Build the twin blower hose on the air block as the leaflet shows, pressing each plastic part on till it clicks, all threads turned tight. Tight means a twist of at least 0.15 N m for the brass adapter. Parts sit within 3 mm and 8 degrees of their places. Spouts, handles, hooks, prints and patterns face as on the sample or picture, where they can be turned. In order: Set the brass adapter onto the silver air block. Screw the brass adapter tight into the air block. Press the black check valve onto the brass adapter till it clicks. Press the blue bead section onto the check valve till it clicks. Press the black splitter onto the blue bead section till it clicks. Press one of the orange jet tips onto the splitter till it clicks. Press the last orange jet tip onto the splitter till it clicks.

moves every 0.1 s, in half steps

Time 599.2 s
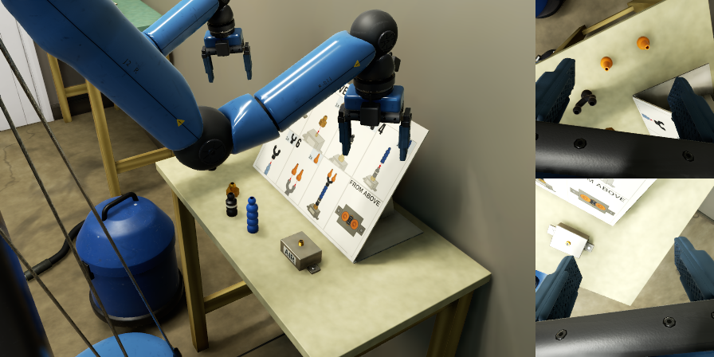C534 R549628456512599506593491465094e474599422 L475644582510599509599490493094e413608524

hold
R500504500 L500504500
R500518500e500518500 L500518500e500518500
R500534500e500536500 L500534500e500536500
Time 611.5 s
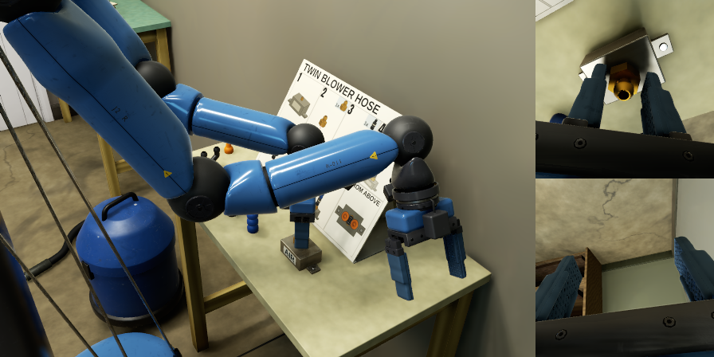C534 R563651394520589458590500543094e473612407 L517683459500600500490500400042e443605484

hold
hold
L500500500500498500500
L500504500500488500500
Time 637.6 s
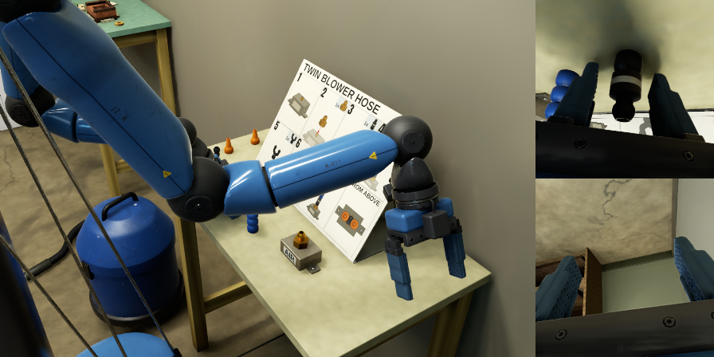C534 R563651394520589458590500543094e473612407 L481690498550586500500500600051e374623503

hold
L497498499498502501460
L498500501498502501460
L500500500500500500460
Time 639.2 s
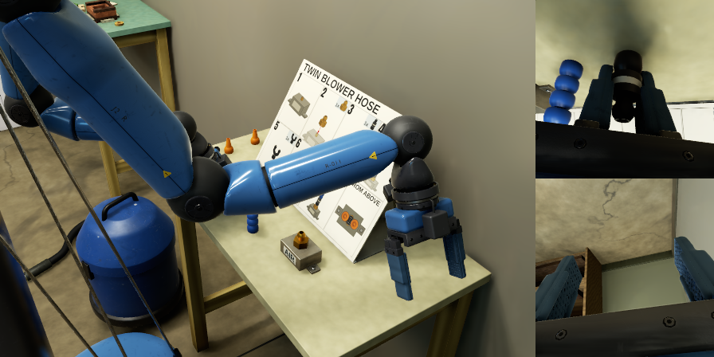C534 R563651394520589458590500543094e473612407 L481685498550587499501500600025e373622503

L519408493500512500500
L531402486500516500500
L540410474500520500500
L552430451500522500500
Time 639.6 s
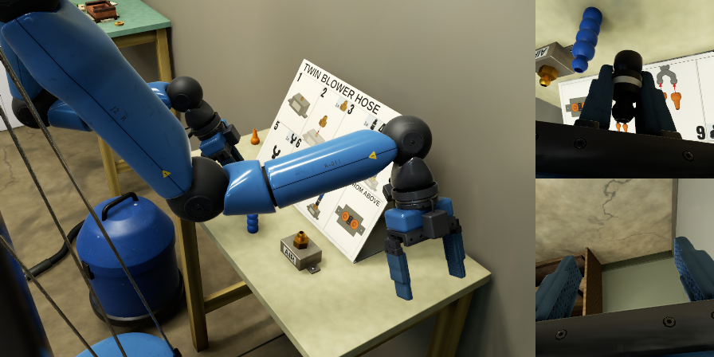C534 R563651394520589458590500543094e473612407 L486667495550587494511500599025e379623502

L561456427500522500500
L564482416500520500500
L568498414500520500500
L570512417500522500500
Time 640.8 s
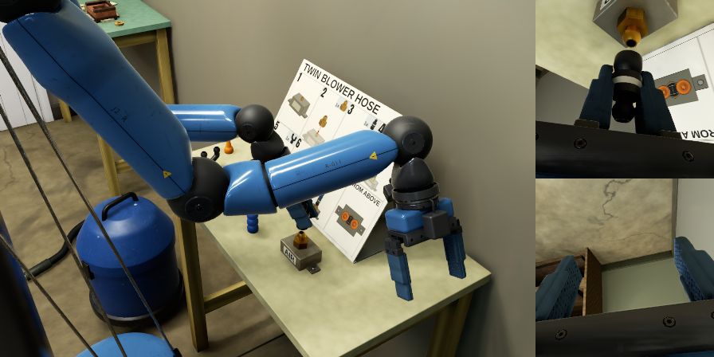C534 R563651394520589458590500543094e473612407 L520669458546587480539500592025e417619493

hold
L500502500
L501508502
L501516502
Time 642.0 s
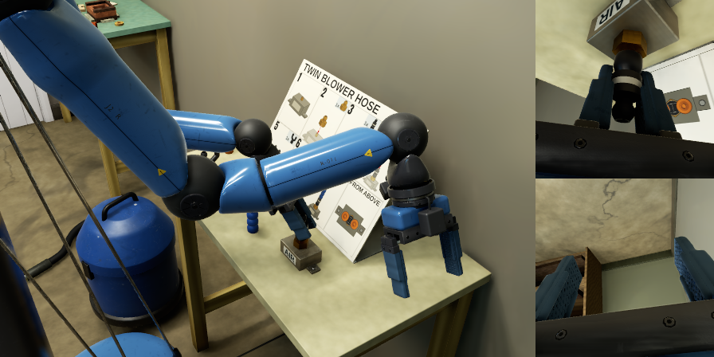C534 R561650394521589458590499543094e473612407 L520677458547586480539500592025e418619493

hold
hold
hold
L512540497
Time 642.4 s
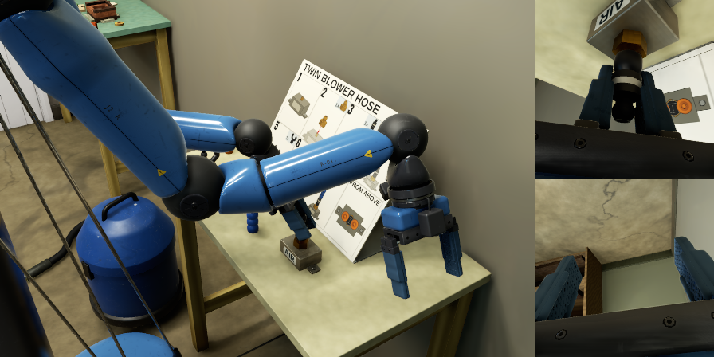C534 R561650394521589458590499543094e473612407 L520677458547586480539500592025e418619493

L512538497
L508524498
L504508500
L504502500
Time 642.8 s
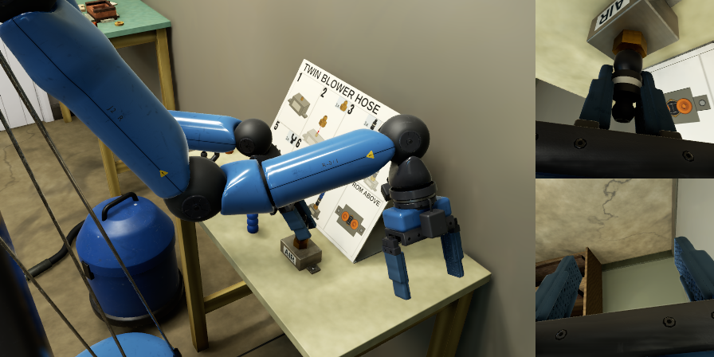C534 R562651394520589458590500543094e473612407 L520677458547586480539500592025e417620493

L504496500
hold
L504496500
hold
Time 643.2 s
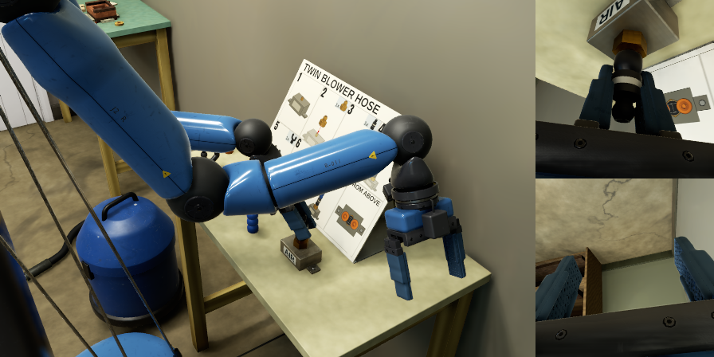C534 R563651394520589458590500543094e473612407 L520677458547586480539500592025e416620493

hold
L504496500501500502520
hold
hold
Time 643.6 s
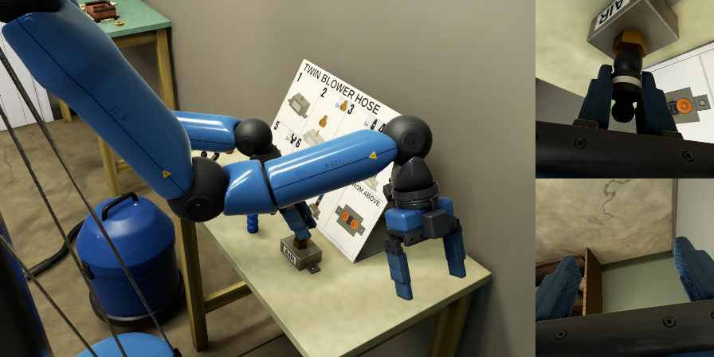C534 R563651394520589458590500543094e473612407 L520676458547586480539500592034e416620493

L500498500
hold
L497500499501500502500
L494492501
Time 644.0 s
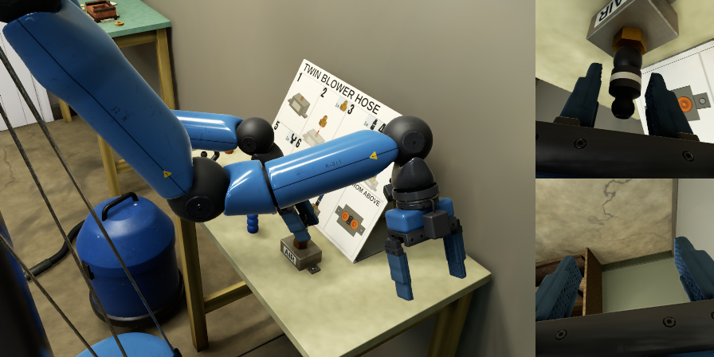C534 R563651394520589458590500543094e473612407 L520676458546587481539500592045e417619493

L487476505
L473462513500498500500
L458448523499494498500
L442452532499488498507
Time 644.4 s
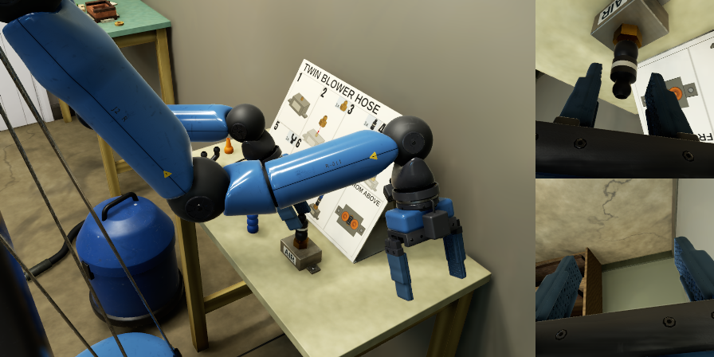C534 R563651394520589458590500543094e473612407 L516670460546587481537500593045e411621495

L428464540501484497500
L420478545501484497500
L418488550499484498500
L422496553499482498500
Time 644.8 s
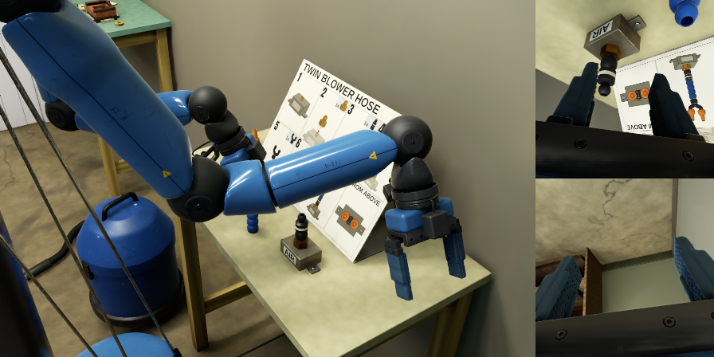C534 R563651394520589458590500543094e473612407 L498662471550586487525500597052e393624501

L423506555501482497500
L432514549502484499500
L446522543500490500500
L469526530500496500500
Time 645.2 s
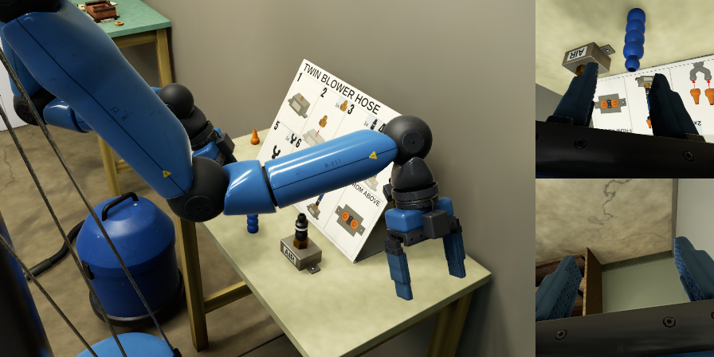C534 R563651394520589458590500543094e473612407 L484664480552585493515500599052e375623505

L492526514500498500500
L505520504
L504510500
hold
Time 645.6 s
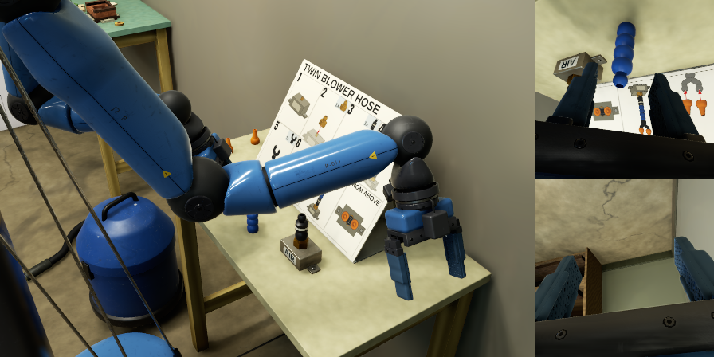C534 R563651394520589458590500543094e473612407 L482669483552585493513500599052e374622505

hold
hold
hold
L511510496
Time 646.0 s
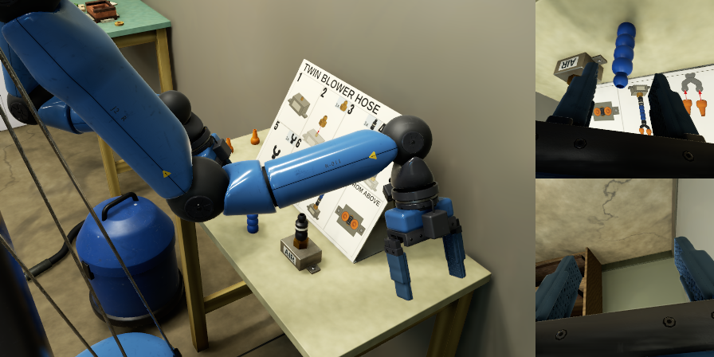C534 R563651394520589458590500543094e473612407 L482669483552585493513500599052e374622505

L522524494
L529538494
L532546495
L532550495
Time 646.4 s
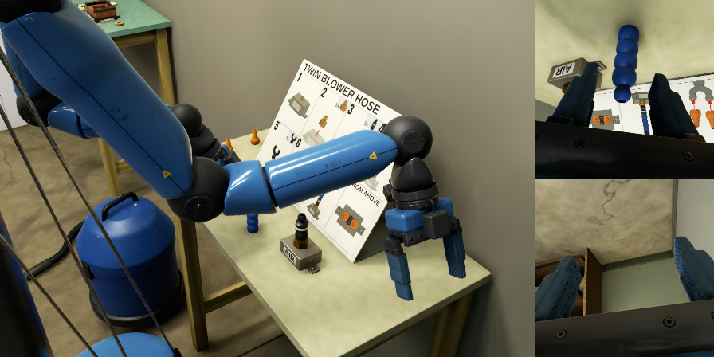C534 R563651394520589458590500543094e473612407 L488677482552585493513500599052e380623504

L530548496
L524538497
L517528497
L508514498
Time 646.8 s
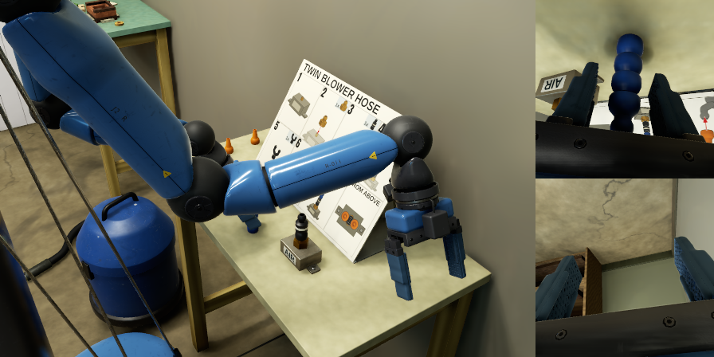C534 R563651394520589458590500543094e473612407 L494686481552585493513500599052e386624502

hold
L500498500
L500498500500500500460
L500500500500500500460
L500500500500500500460
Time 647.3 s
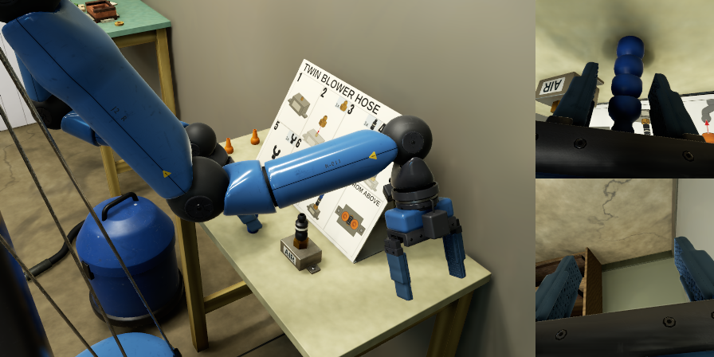C534 R563651394520589458590500543094e473612407 L494686481552585493513500599052e386624502

hold
L500498500500500500460
L500498500500500500464
L500500500
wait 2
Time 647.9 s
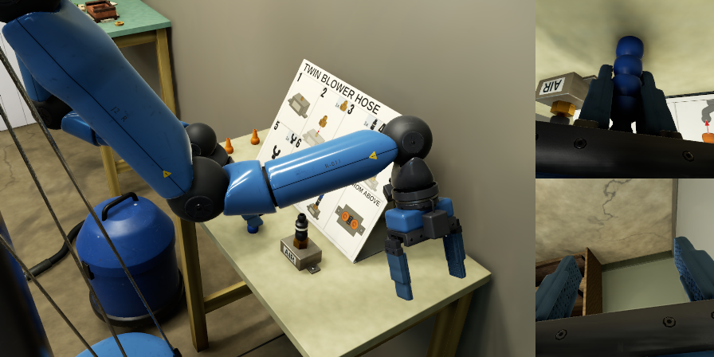C534 R563651394520589458590500543094e473612407 L494686481552585493513500599026e386624502

hold
L500476500
L502452496500502500500
L516434484500508500500
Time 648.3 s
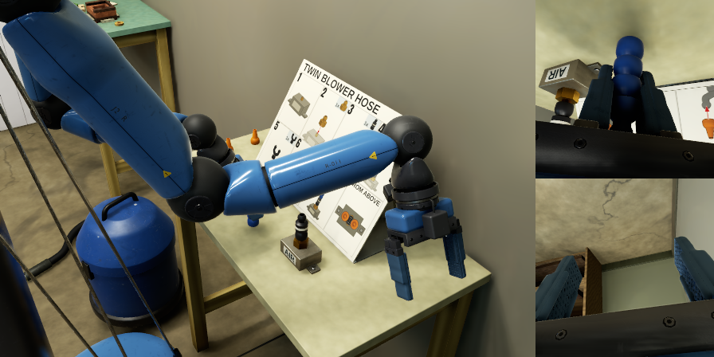C534 R563651394520589458590500543094e473612407 L495680481552585492515500599026e386624502

L533424469500514500500
L550422454500518500500
L559428447500520500500
L565432445500522500500
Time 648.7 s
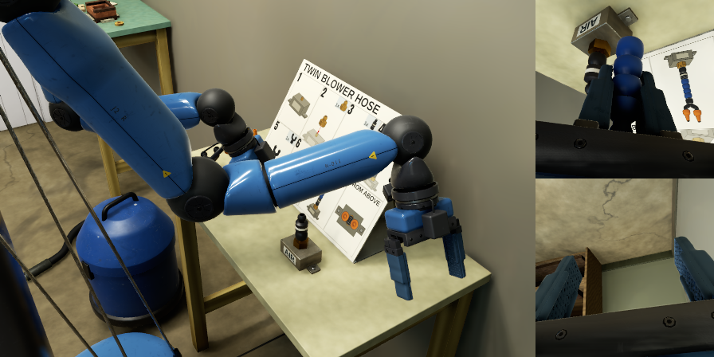C534 R563651394520589458590500543094e473612407 L506663470551585485528500596026e397624500

L564436444500520500500
L561446446500516500500
L552462451500510500500
L535484465500506500500
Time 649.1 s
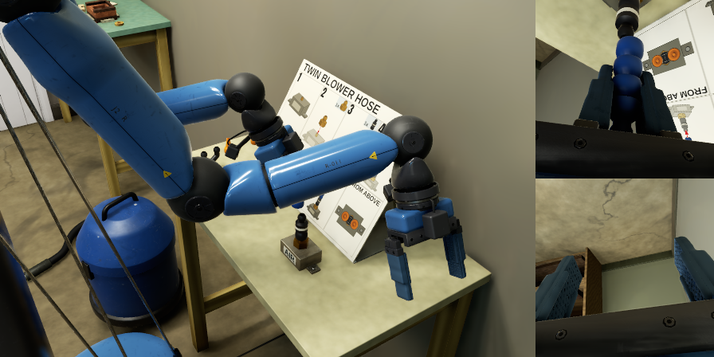C534 R563651394520589458590500543094e473612407 L519653459549585480538499592026e414620494

L519500482
L508504493
hold
hold
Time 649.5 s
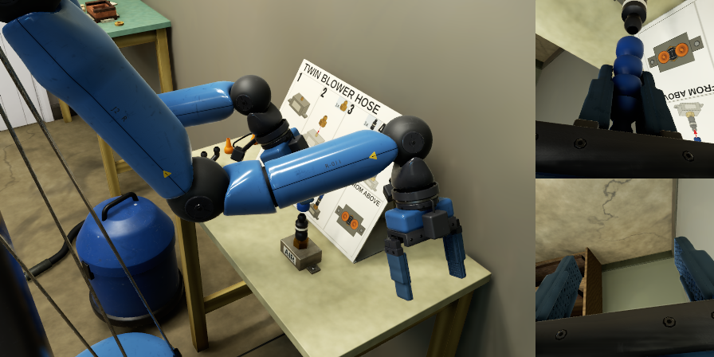C534 R563651394520589458590500543094e473612407 L520654457549585480539500592026e417619493

hold
L499510503
L499518503
L500524500
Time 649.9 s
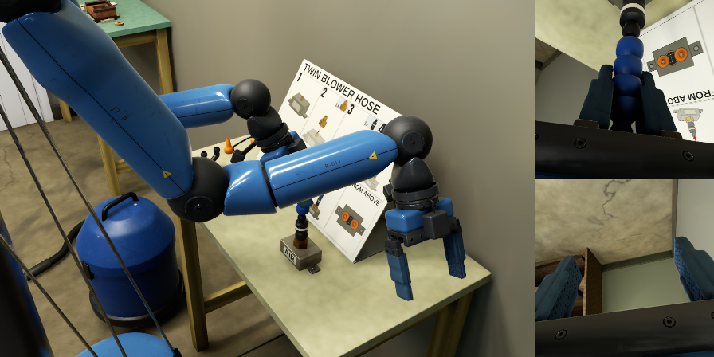C534 R563651394520589458590500543094e473612407 L520656458549585480539500592026e416620493

L500526500
L500526500
L502526499
L506526499
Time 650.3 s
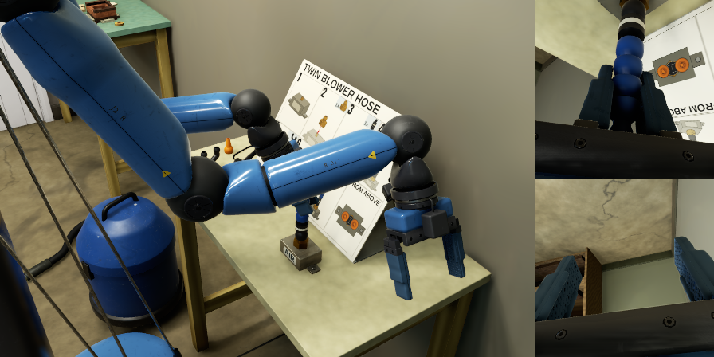C534 R562651394520589458590500543094e473612407 L520661458549585480539500592026e416620493

L506530499
L508536498
L508542498
hold
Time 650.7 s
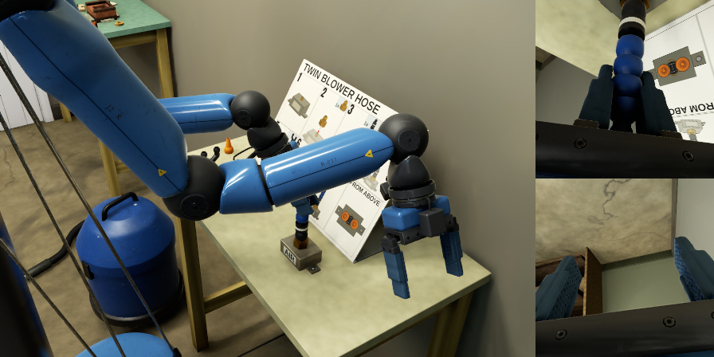C534 R562650394521589458590499543094e473612407 L520661457550584480539499592026e417619493

hold
hold
L503524501
L499508503
L499502503
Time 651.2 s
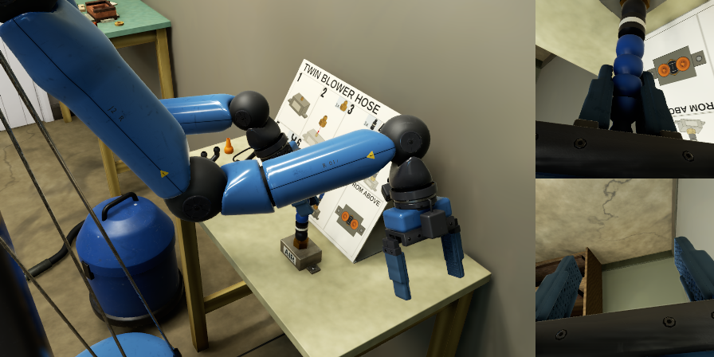C534 R562651394520589458590500543094e473612407 L520661458550584479539499592026e416620494

L498496501
hold
hold
hold
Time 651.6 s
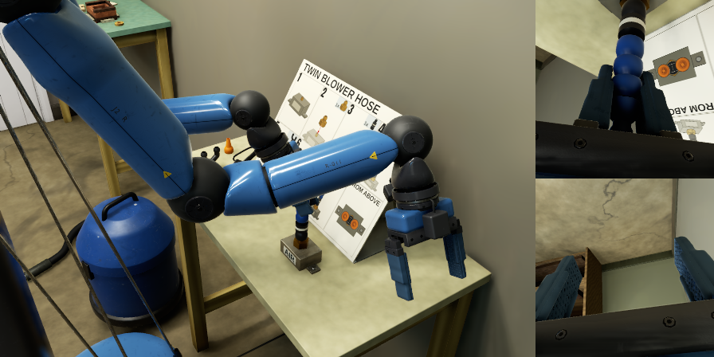C534 R563651394520589458590500543094e473612407 L520661458550584480539499592026e415620493

hold
L498496501501500502520
hold
hold
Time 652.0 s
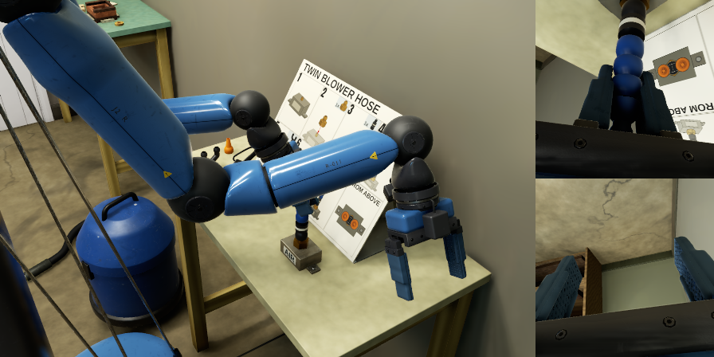C534 R563651394520589458590500543094e473612407 L520661458550584480539499592026e415620494

hold
L498500501
hold
L497502502
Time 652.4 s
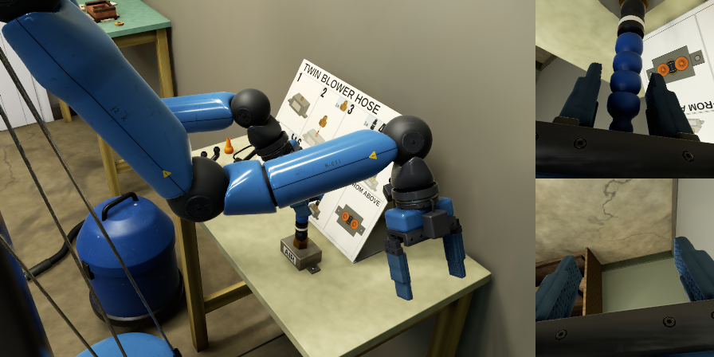C534 R563651394520589458590500543094e473612407 L520660458549585480539499592046e416620493

L479500508
L459500517500498500500
L442502536500494500500
L430506555500486500503
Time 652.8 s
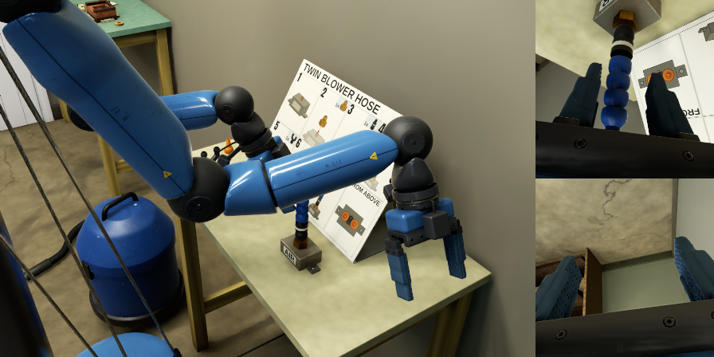C534 R563651394520589458590500543094e473612407 L511661464550585482536499593046e408622496

L430510571498478501500
L435512580499470503500
L440512587501466502500
L441512586501464502500
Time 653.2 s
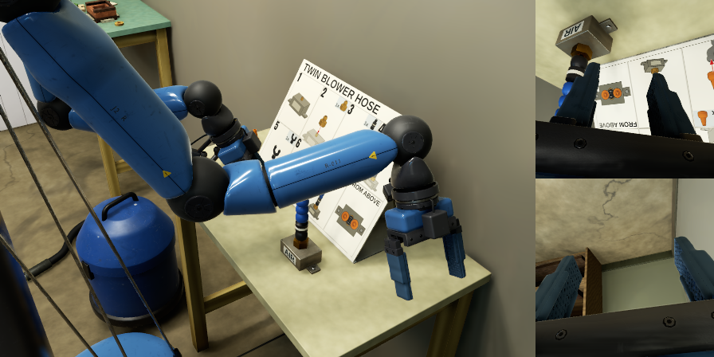C534 R563651394520589458590500543094e473612407 L496663482552585493513500599049e390624501

L441514586501464502500
L442514587500466500500
L441512588500466500500
L441512588501464502500
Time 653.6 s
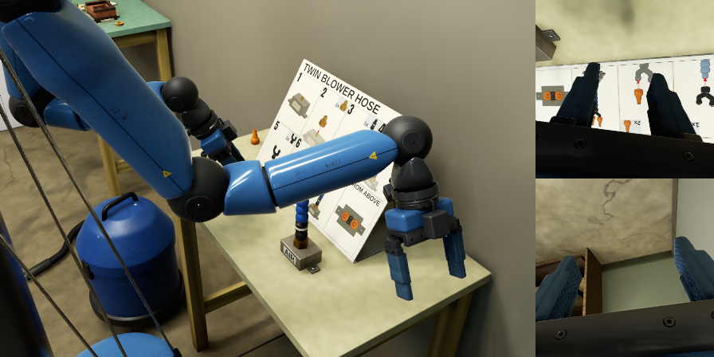C534 R563651394520589458590500543094e473612407 L483666501551586506487501599049e375623503

L441514586501464502500
L441514586501466502500
L440514587501466502500
L440512587501464502500
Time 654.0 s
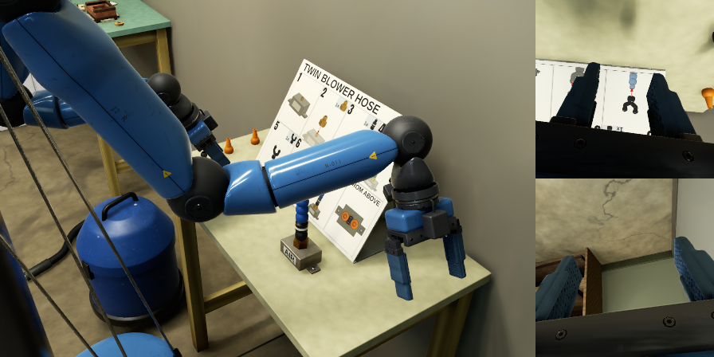C534 R563651394520589458590500543094e473612407 L470669520547586519461500592049e364620499

L440512587501466502500
L440514587500468500500
L445516581500474500500
L455518570501484502500
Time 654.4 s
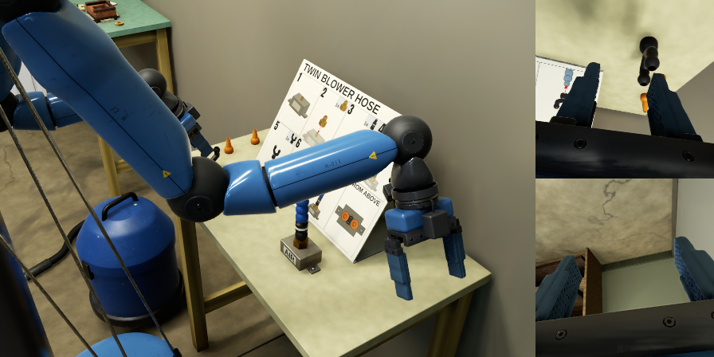C534 R563651394520589458590500543094e473612407 L458672538541587528442501582049e361618489

L477520551503492501500
L495522531
L501514513
L500504504
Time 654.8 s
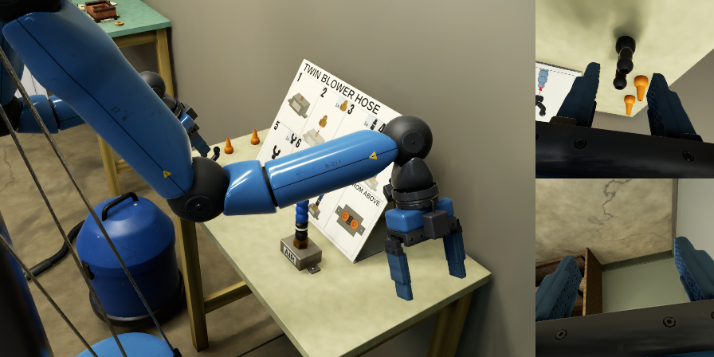C534 R563651394520589458590500543094e473612407 L456676544541586530441500580049e363619486

hold
hold
L509500504
L518504510
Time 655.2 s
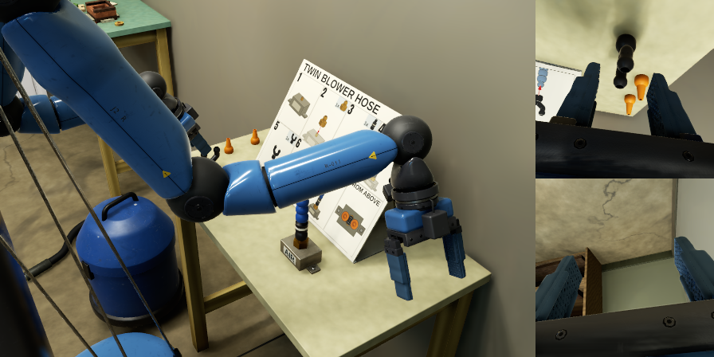C534 R563651394520589458590500543094e473612407 L456676545541586530441500580049e364619486

L520516514498500501500
L520528514
L520538514
L521542516
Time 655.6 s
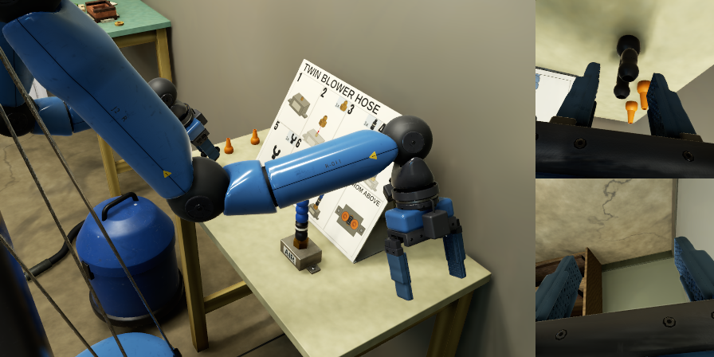C534 R563651394520589458590500543094e473612407 L462683548540587529441500580049e370621489

L517536513
L512526509
L505514504
hold
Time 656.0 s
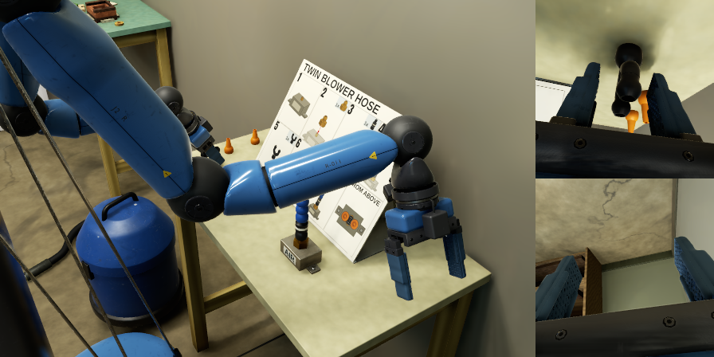C534 R563651394520589458590500543094e473612407 L464688550540587529441500580049e373622491

hold
L500498500500502500460
L500500500500502500460
L500500500500500500460
hold
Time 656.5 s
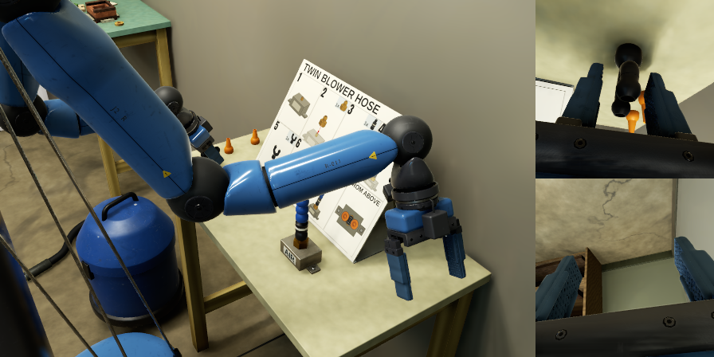C534 R563651394520589458590500543094e473612407 L464688550540587529441500581036e373622491

L500500500500500500464
hold
hold
hold
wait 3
